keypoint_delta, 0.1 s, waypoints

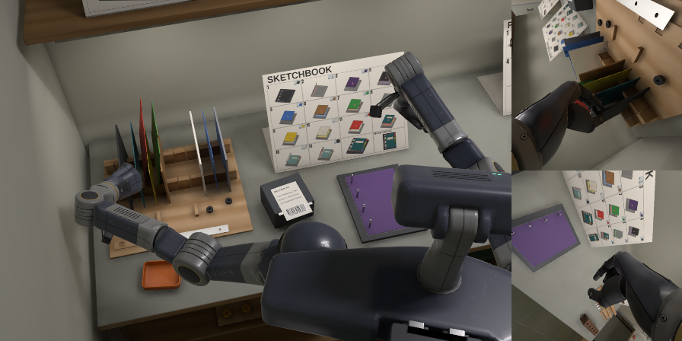R 376 1133 1058, 61 75 -24, -29 50 81, 9, tips 15 30 124, 15 64 126, 6 44 74, -10 40 66, -21 39 60. L -415 1272 1027, -40 52 76, -91 -12 -40, 3, tips 15 -37 124, 24 -55 125, 6 -54 125, -10 -42 60, -22 -41 54. Base. Camera 1422, -3 77 63, 100 4 0

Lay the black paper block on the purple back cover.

R500500500t500500500i500500500m500500499r500500499l500500500 L504500483503500501494499497t500496498i499503499m500501499r500500499l501500499 B500500500
